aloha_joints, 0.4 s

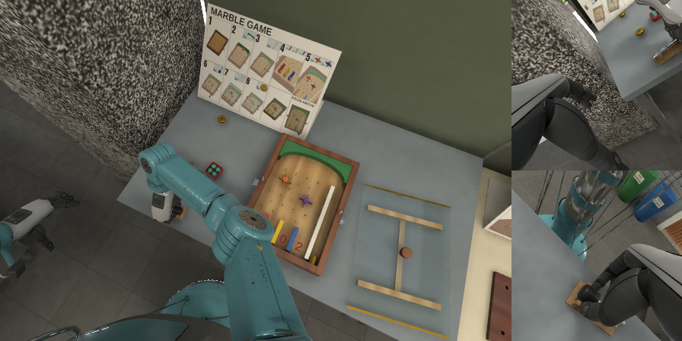R joints 49 -1 -60 54 62 -91 -110, 411 -14 27, 18 -9 -98, -88 43 -20, 9, tips 15 30 124, 15 63 125, 6 44 70. L joints 5 56 -28 131 29 -63 33, 371 241 127, 0 0 -100, -95 32 0, 96, tips 15 12 123, 21 -106 124, 4 -106 125. Torso joints 396. Base. Camera 183 -222 808, 39 -5 -92, -9 -100 1
[0.092, 0.969, -0.485, 2.282, 0.507, -1.107, 0.573, 1.00, 0.015, 0.012, 0.123, 0.021, -0.106, 0.124, 0.004, -0.106, 0.125, 0.861, -0.015, -1.047, 0.937, 1.081, -1.596, -1.916, 0.09, 0.015, 0.030, 0.124, 0.015, 0.063, 0.125, 0.006, 0.044, 0.070, 0.396, 0.000, 0.000, 0.000]

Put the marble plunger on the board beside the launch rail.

[0.092, 0.969, -0.484, 2.283, 0.507, -1.107, 0.574, 1.00, 0.015, 0.012, 0.123, 0.021, -0.106, 0.124, 0.004, -0.106, 0.125, 0.866, 0.027, -0.985, 1.091, 1.097, -1.690, -1.784, 0.00, 0.016, 0.043, 0.120, 0.017, 0.050, 0.121, 0.006, 0.044, 0.065, 0.396, 0.000, 0.000, 0.000]
